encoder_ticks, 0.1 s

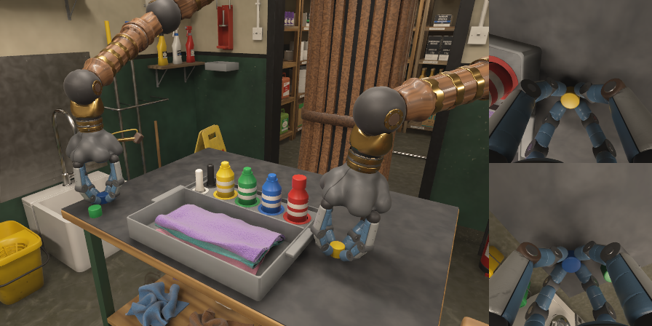R joints 39 63 -99 55 72 -68 8, 783 -361 20, 0 0 -100, 97 23 0, 22, tips 0 -20 179, 21 1 178, 0 22 178, -21 0 178. L joints 54 55 -103 87 61 -73 7, 652 236 23, 0 -14 -99, -85 53 -7, 26, tips 0 22 180, 22 0 180, 0 -23 179, -24 0 179. Torso joints 504. Base. Camera 1231 398 428, -77 -52 -37, -56 83 0
2497,2764,926,2672,2862,1273,2139,22,0,-20,179,21,1,178,0,22,178,-21,0,178,2665,2670,881,3036,2741,1220,2124,26,0,22,180,22,0,180,0,-23,179,-24,0,179,504,0,0,2048

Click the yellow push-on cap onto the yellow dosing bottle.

2497,2764,926,2672,2862,1273,2139,7,2,2,166,-12,-3,156,0,-10,158,9,3,158,2665,2670,881,3036,2741,1220,2124,9,0,15,175,8,0,173,0,-9,172,-10,0,172,504,0,0,2048
